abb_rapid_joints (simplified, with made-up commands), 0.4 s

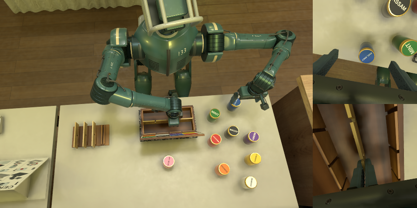R joints 118 9 -118 109 -68 61 -2, 355 10 824, 0 1 -100, -100 0 0, 4. L joints 144 87 -125 128 104 -104 42, 308 359 917, 0 0 -100, 0 -100 0, 110. Torso joints 256. Base. Camera 682 -87 1929, -36 2 -93, 7 100 0
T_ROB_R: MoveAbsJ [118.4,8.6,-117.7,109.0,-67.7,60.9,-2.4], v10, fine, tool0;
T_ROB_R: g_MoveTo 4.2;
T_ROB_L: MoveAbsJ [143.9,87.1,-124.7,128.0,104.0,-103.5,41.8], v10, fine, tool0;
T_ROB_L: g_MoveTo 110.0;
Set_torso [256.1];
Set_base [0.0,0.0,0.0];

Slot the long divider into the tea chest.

T_ROB_R: MoveAbsJ [118.1,8.6,-118.0,109.2,-68.1,60.6,-2.3], v10, fine, tool0;
T_ROB_R: g_MoveTo 18.2;
T_ROB_L: MoveAbsJ [143.9,87.0,-124.7,128.0,104.0,-103.5,41.8], v10, fine, tool0;
Set_base [-0.2,-0.2,0.0];
